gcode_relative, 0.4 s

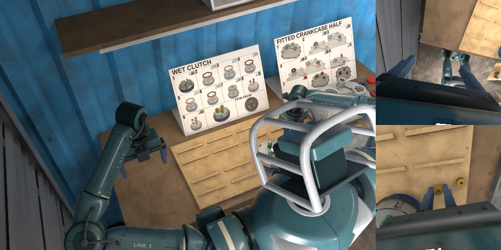R 467 -314 49, 0 0 -100, 9 -100 0, 23. L 336 319 338, 0 -1 -100, 0 -100 1, 110. Base. Camera -271 389 1126, 65 -23 -73, -39 -92 -6

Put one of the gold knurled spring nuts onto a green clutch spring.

T1 G91 G1 X-17.9 Y51.2 Z49.6 A-0.1 B-0.1 C15.1 S0.0
